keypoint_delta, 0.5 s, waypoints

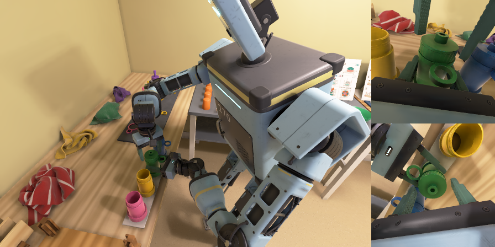R -146 588 544, 0 100 -1, -80 -1 -60, 74. L -145 646 545, -94 17 31, 32 1 95, 57. Base. Camera 718, 0 61 79, 100 -1 0

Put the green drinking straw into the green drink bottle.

R468461528491501512508501491 L500500500497500490503500509 B500500500
